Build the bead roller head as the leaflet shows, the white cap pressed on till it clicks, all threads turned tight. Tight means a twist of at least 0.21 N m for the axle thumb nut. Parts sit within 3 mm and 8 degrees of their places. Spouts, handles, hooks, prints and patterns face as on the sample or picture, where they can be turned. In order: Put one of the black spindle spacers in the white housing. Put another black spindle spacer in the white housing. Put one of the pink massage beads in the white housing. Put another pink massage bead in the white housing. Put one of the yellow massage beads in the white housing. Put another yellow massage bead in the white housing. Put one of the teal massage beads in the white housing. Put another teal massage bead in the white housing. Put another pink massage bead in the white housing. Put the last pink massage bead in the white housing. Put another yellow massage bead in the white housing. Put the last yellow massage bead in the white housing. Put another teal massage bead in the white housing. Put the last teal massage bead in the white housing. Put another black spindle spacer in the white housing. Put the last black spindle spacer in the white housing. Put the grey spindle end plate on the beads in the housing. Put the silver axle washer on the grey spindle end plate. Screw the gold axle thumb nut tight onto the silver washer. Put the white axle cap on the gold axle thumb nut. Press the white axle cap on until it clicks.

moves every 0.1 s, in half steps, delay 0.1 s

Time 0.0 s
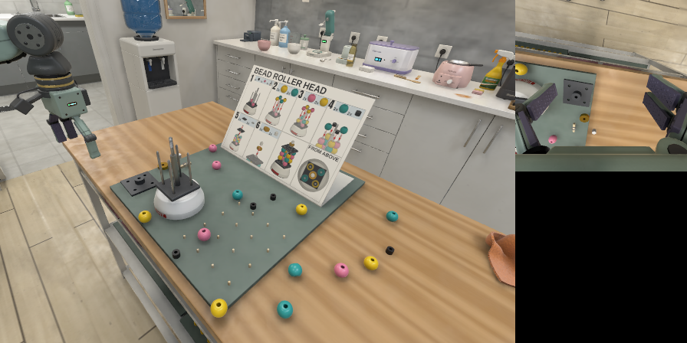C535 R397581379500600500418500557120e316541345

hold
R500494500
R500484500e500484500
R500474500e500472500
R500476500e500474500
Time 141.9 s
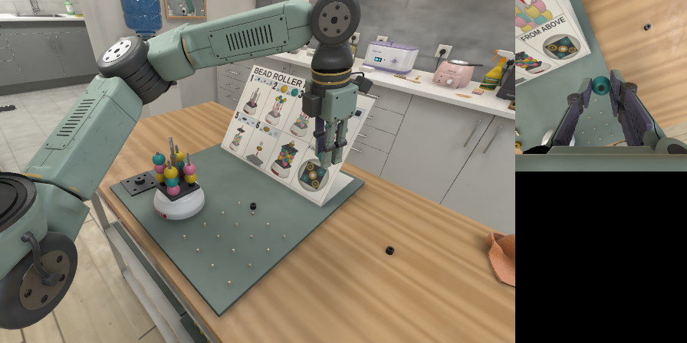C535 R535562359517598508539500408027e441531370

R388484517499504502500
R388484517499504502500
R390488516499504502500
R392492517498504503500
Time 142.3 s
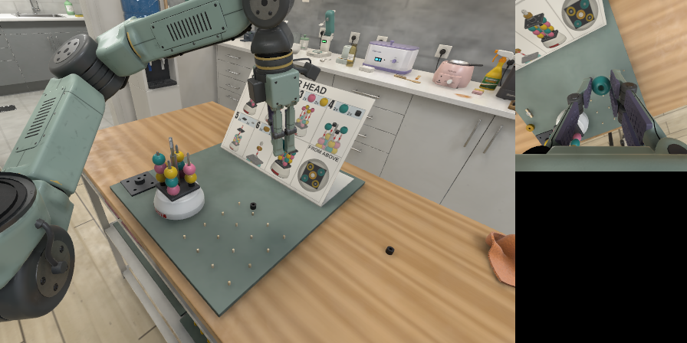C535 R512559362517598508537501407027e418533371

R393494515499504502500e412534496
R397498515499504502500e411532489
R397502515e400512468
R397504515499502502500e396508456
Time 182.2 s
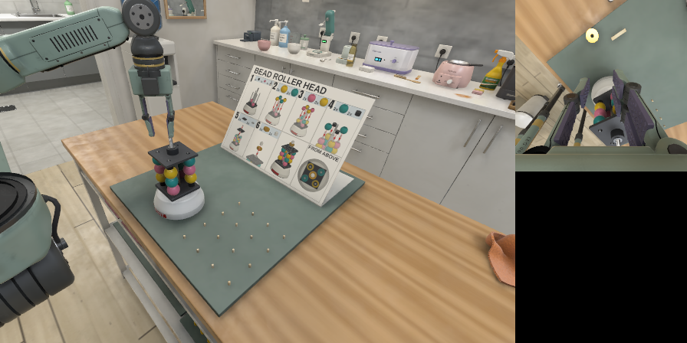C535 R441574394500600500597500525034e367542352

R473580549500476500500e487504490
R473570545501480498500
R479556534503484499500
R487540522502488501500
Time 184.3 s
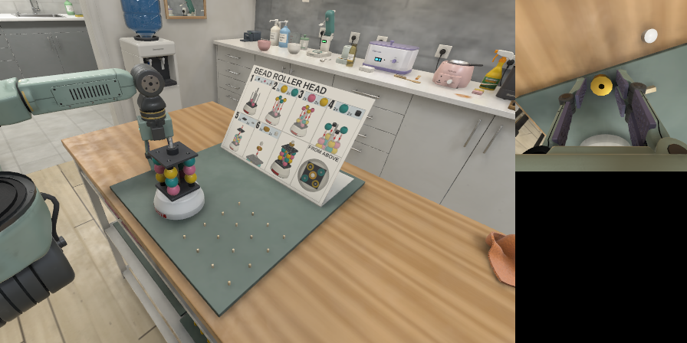C535 R433607407500600500589500546041e362553351

hold
hold
hold
hold
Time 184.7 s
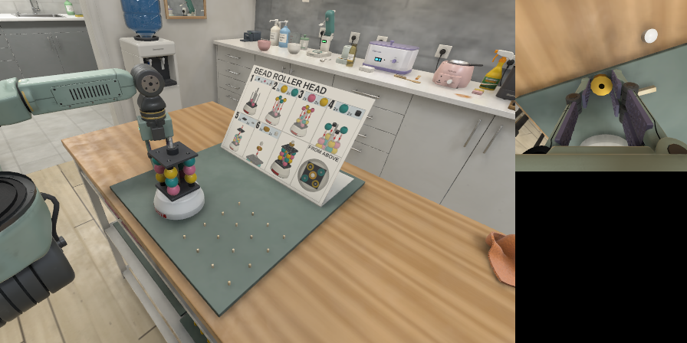C535 R433607407500600500589500546030e362553351

hold
R500496500
R501480498500498500500
R503462495500496500500
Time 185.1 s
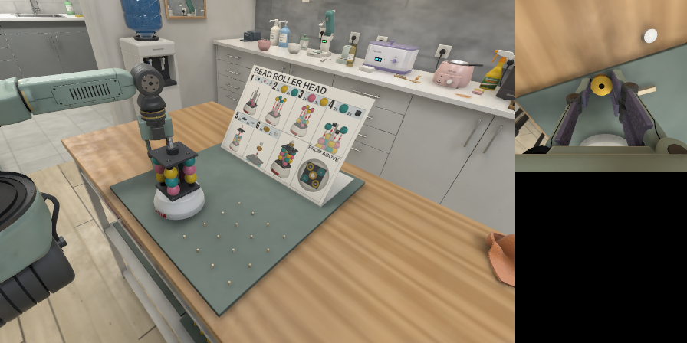C535 R433607407500600500589500546029e362552351

R508446486500490500500
R514434476500484500500
R522424464500476500500
R528416454500468500500
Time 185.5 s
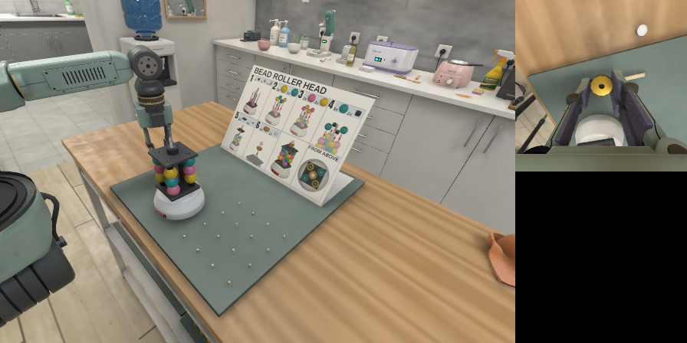C535 R435594404500600500584500555029e363546350

R531412449500466500500e513452487
R530412450498466499500e513476498
R530414450498466499500e516484508
R530416450498466499500e521486512
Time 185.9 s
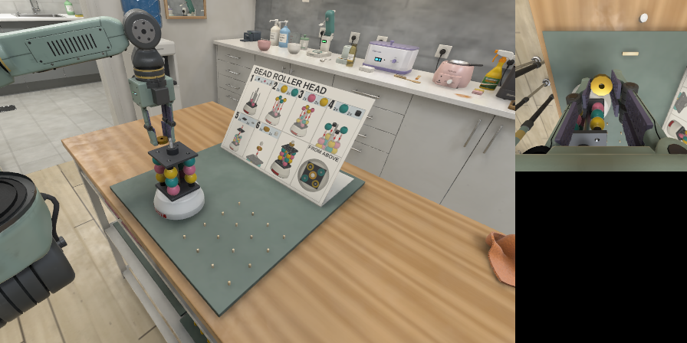C535 R442575393500600501567499574029e366537347

R533420445497466501500e524490519
R536428440497464501500e526486515
R540448433500466500500e527488516
R542470430500468500500e525494517
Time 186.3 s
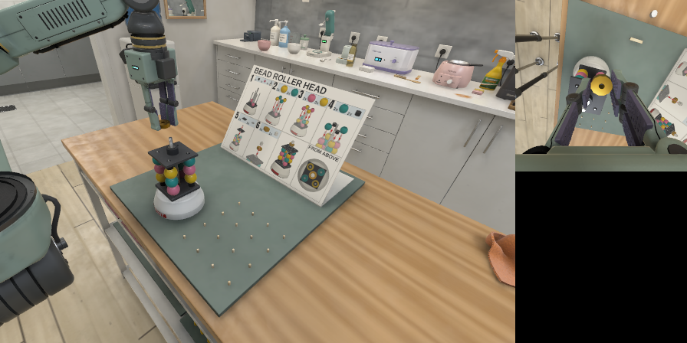C535 R449559380500600501546499589029e371533350

R535488442498476499500e520500517
R525496459497484501500e513496510
R512500479498492499500
R504500493498496499500
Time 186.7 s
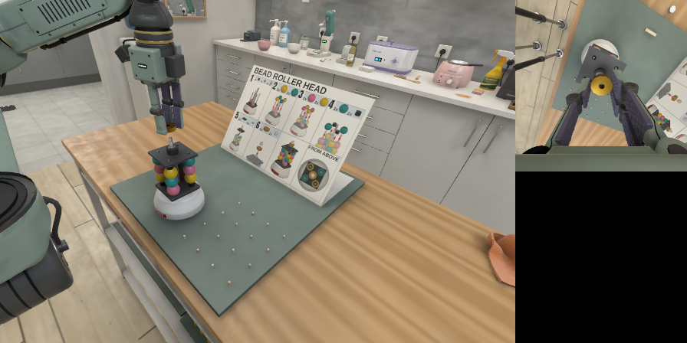C535 R456556369499600501531500595029e375532353

hold
hold
R500510500
R500520500
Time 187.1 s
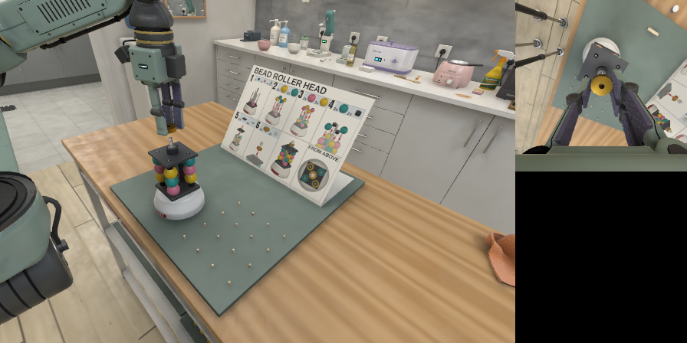C535 R456556368500600500530500595029e375532353

R501520503
R501518503e493496491
R500520500e492496490
R500522500
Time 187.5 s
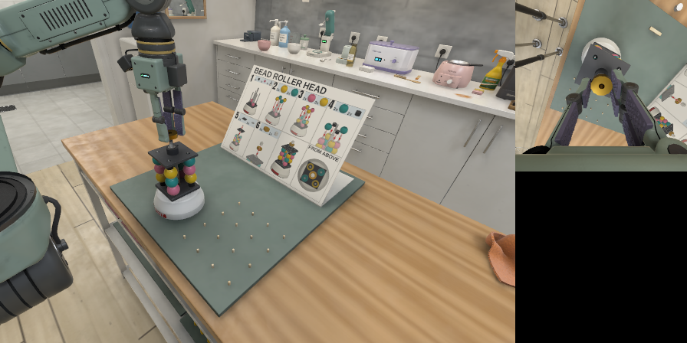C535 R456560369500600500530500595029e374532352

R500518500
R500512500
R500506500
hold
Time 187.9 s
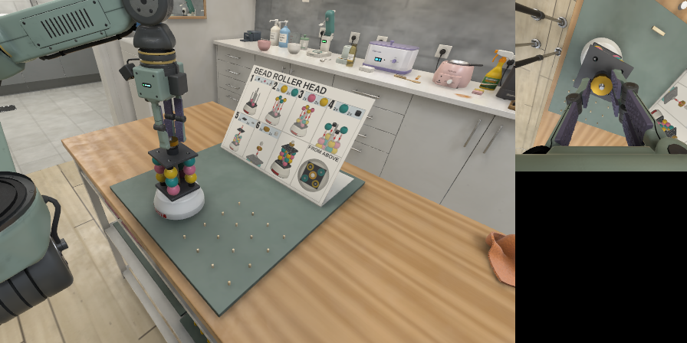C535 R456564368500600500530500595029e372533352

hold
R499504502500546500500e499504502
R499504502500594500500
R499504502500612500500e504524516
R499504502500610500500e500502500
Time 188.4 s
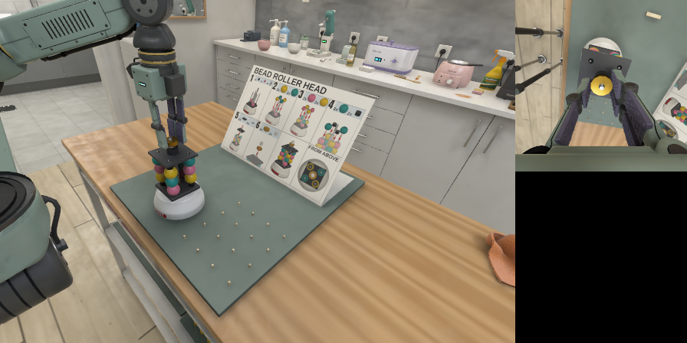C535 R456564369500600500560500580029e373536354

R499504502500610500500e498500499
R501504503500612500500e501508505
R501504503500614500500e501504503
R501504503501612498500e499504502
